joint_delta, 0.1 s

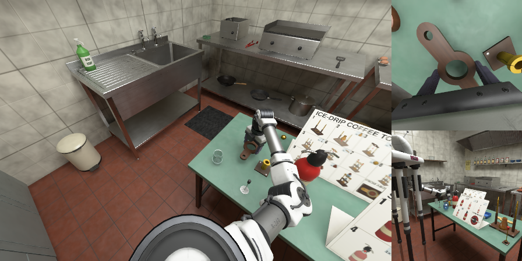R joints 72 65 -72 70 -121 96 62, 726 -384 815, 0 -1 -100, -94 -34 0, 82. Torso joints 682. Base. Head -7 46. Camera 250 -10 1475, 69 -8 -72, -12 -99 0

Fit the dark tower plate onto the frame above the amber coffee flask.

R498532527520522547511490 B500500500 E499500
